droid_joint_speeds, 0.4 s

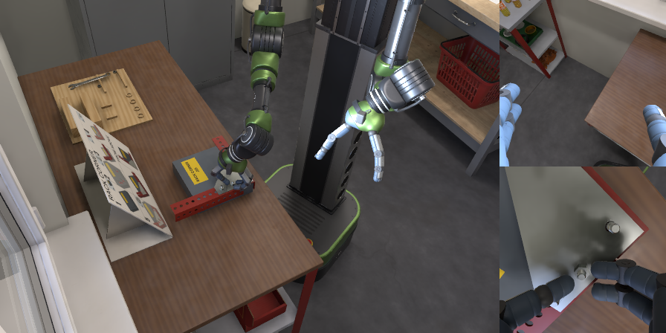R joints -34 20 58 -39 -86 -75, 519 -11 64, 0 1 -100, -42 91 1, 15, tips 0 -17 129, 12 16 131, -12 15 130. L joints 28 3 134 49 -108 80, 511 339 412, 62 16 -77, 12 -99 -11, 126, tips 0 75 145, 12 -74 147, -12 -74 147. Torso joints 817. Base. Camera 1267 600 1229, -54 -39 -74, -63 78 4

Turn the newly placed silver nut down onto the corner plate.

[0.00, -0.05, 0.07, 0.00, 0.15, -0.22, 1.00, 0.000, 0.017, 0.000, 0.000, -0.011, -0.001, 0.000, -0.015, 0.000, 0.00, 0.00, -0.01, 0.00, 0.00, 0.00, 0.00, 0.000, 0.000, 0.000, 0.000, 0.000, 0.000, 0.000, 0.000, 0.000, 0.000, 0.000, 0.000, 0.000]
